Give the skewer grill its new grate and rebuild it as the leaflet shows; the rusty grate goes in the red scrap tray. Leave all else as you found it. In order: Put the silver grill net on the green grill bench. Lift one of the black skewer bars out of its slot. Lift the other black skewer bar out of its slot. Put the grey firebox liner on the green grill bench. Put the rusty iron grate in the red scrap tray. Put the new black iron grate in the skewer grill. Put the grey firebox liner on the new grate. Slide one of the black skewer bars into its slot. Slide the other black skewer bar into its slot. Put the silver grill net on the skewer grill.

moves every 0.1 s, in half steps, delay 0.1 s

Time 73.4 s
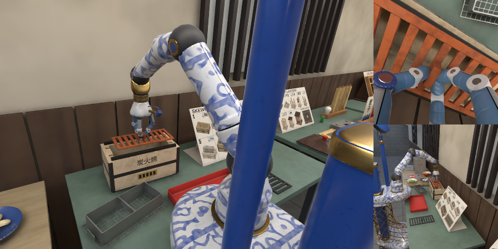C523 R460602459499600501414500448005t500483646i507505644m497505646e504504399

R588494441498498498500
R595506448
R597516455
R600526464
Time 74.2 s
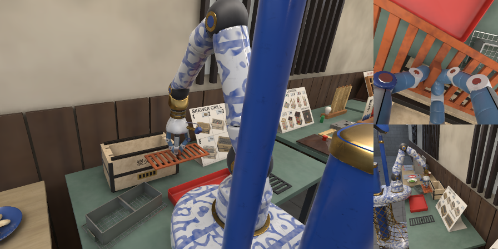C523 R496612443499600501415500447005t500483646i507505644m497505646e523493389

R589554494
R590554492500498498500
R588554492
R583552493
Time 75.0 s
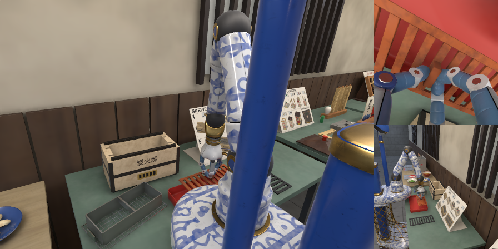C523 R530635440500600500416500446005t500483646i507505644m497505646e529498405

hold
hold
hold
B497502500
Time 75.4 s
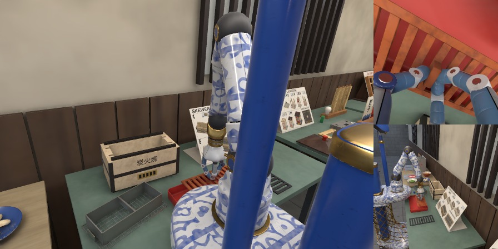C523 R532636440500600500416500446005t500483646i507505644m497505646e531498407

B489506500
B481511500
B478513500
B482511500
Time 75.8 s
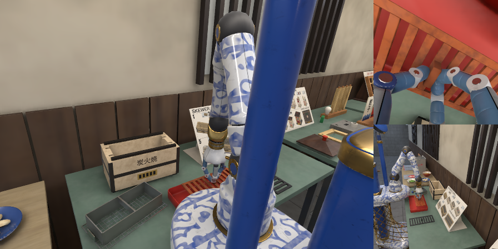C523 R532636433500600500416500446005t500483646i507505644m497505646e531498402

B492505500
hold
hold
hold
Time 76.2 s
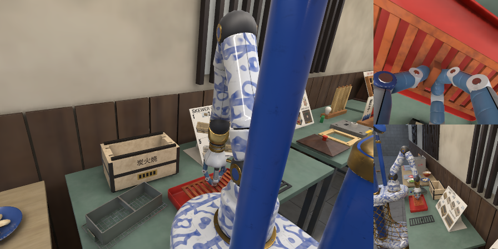C523 R532636430500600500416500446005t500483646i507505644m497505646e531498397

hold
hold
R500498500
R502516498500502498500
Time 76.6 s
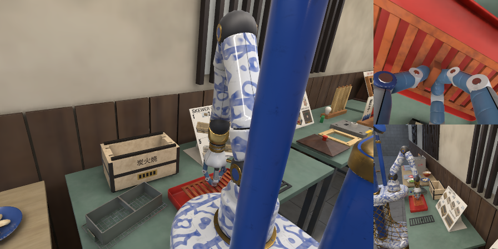C523 R532636429500600501416500446005t500483646i507505644m497505646e531498397

R504536499501504496500
R502546498
R500548498
R500538498
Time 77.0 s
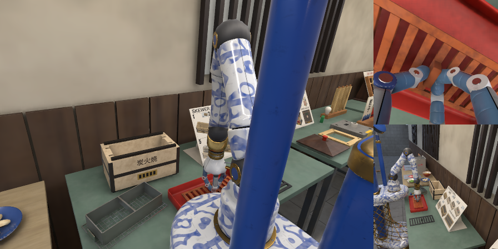C523 R533645429502600501415502447005t500483646i507505644m497505646e530503404

R500526500
R500508500
hold
hold
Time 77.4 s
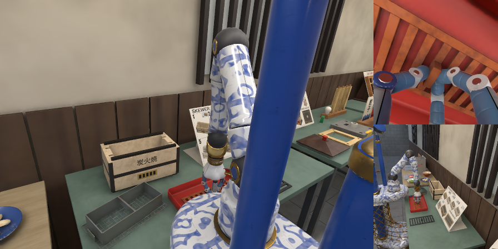C523 R532650429502600501415502447005t500483646i507505644m497505645e531507411

R500502498t500513494i487492491m514490489
Rt500499500i499500500m501500500
Ri501500500m499500500
Rt500499500i501501500m499501500
Rt500499499i501501499m499500499
Rt500498499i502501499m498501499
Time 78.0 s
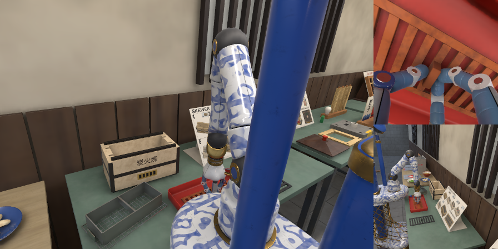C523 R533650429502600501415502447011t500480646i509507644m494507646e531508411

Rt500497500i503501500
Ri502501500m498501500
Rt500499500
Rt500502500i503501501m497501500
Ri504502502m492503501
Rt500502501i505502502m491503501
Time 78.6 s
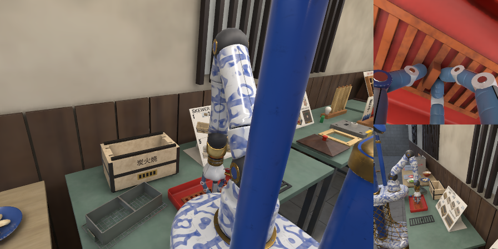C523 R533650429502600501415502447016t500479646i513508645m490508646e531508411

Ri504502502
Ri503501501
hold
R500490500m499500500
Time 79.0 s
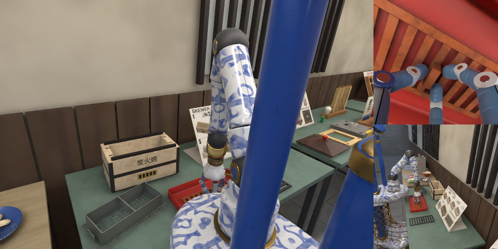C523 R533650429502600501415502447023t500480647i516510646m483511647e531508411

R500472500
R507454504
R519440508500504500500
R536446516500518500500i501500500
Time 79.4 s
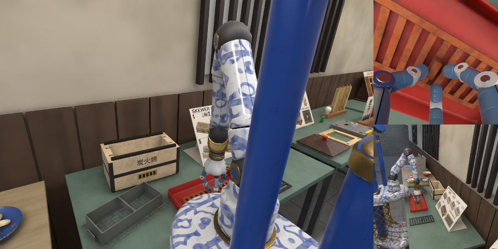C523 R534643430502600501415502447024t500480647i517510646m483510647e531504405

R554468524500542500500
R571486533498558500500e517502508
R584492538500564502500e518510520
R592490540500566500500e521512525
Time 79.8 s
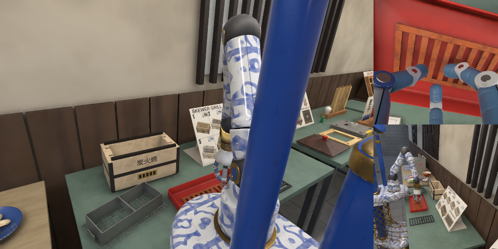C523 R546636435501600500403501477024t500480647i518510646m483510647e535500401

R594490540500564500500e523514527
R593492542500564500500
R593492542500564500500
R595492542500566500500
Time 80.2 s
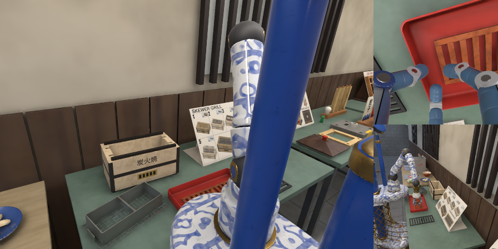C523 R569634445500600499405500531024t500480647i518510646m483510647e541504408

R593492542502566498500
R592490540502564498500
R584490536502558500500
R571494531500548500500e515532534
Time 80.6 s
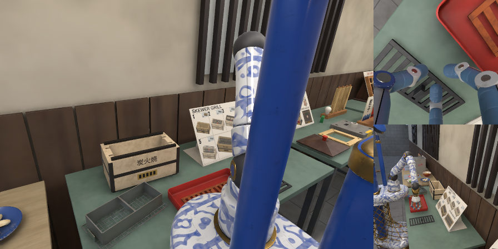C523 R588632453500600500430500571024t500480647i518510646m483510647e547511416

R552496523500536498500
R528498514502522498500
R513498505
hold
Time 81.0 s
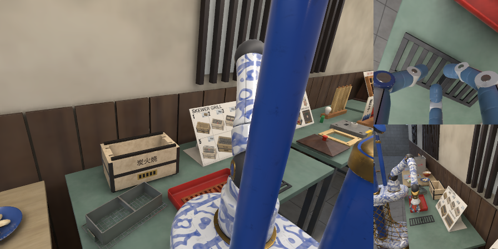C523 R596632456500600500444500583024t500480647i518510646m483510647e549514419

hold
hold
B503499500
B511494500
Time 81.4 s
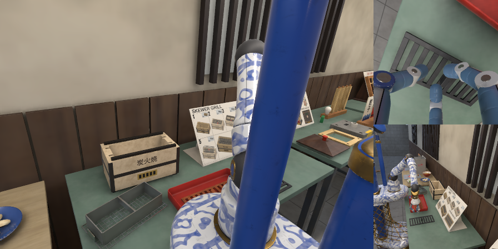C523 R596632456500600500444500583024t500480647i518510646m483510647e549514419

B520489500
B524487500
B521489500
B512493500
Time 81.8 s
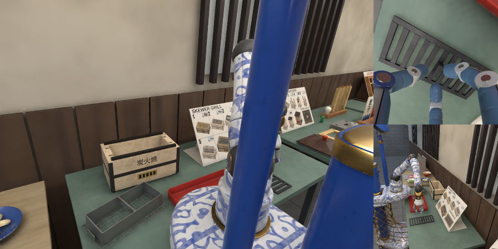C523 R595632467500600500444500583024t500480647i518510646m483510647e548514430

hold
hold
hold
hold
